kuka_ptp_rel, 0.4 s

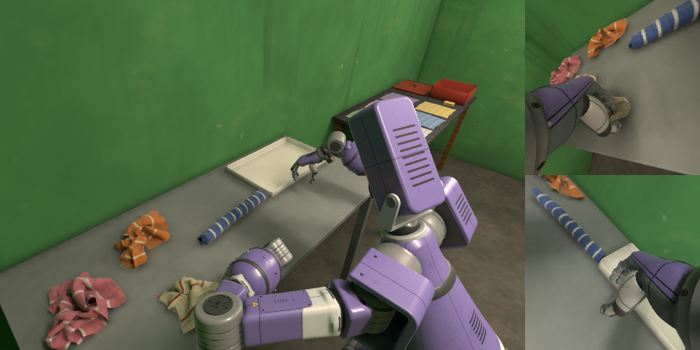R joints 78 54 -26 98 65 -82 4, 574 -306 953, 0 0 -100, 94 35 0, 54, tips 15 12 124, 21 81 125, 4 81 125, -12 81 122. L joints 121 57 -110 135 40 -90 113, 446 203 854, 1 0 -100, -89 -46 -1, 22, tips 15 -30 123, 21 -65 124, 4 -68 124, -12 -66 121. Torso joints 370. Base. Camera 5 653 1702, 53 -64 -56, -75 -66 5

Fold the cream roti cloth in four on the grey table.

R: PTP_REL {A1 -0.06, A2 0.06, A3 0.04, A4 0.05, A5 0.04, A6 0.03, A7 0.00}
L: PTP_REL {A1 -0.14, A2 -0.06, A3 -0.01, A4 -0.01, A5 -0.13, A6 -0.03, A7 0.08}
L: GRIP(9.4)
L: SET_thumb({thumb_x -0.2, thumb_y 1.6, thumb_z 1.2})
L: SET_index({index_x 0.0, index_y 1.6, index_z -0.8})
L: SET_middle({middle_x 0.0, middle_y 2.0, middle_z -0.7})
L: SET_ring({ring_x 0.0, ring_y 3.9, ring_z 0.1})
